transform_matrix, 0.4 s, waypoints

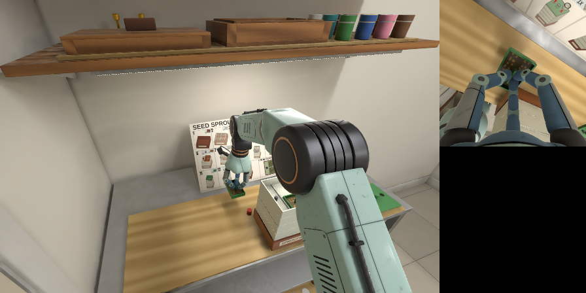R 575 -25 109, -1 5 -100, 2 -100 -5, 1, tips 0 -11 146, 7 5 145, -5 5 145. Base. Head -16 34. Camera 60 186 662, 80 -23 -56, -28 -96 0
matrix: 1.000 0.025 -0.006 0.575 0.025 -0.998 0.052 -0.025 -0.005 -0.052 -0.999 0.109; gripper: 0.001; thumb: 0.000 -0.011 0.146; index: 0.007 0.005 0.145; middle: -0.005 0.005 0.145
base: 0.000 0.000 0.000
head: -0.279 0.595

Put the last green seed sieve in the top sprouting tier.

matrix: 0.910 -0.414 0.037 0.539 -0.415 -0.908 0.056 -0.064 0.011 -0.067 -0.998 0.240; gripper: 0.000; thumb: 0.000 -0.001 0.142; index: -0.002 -0.001 0.139; middle: 0.004 -0.003 0.138
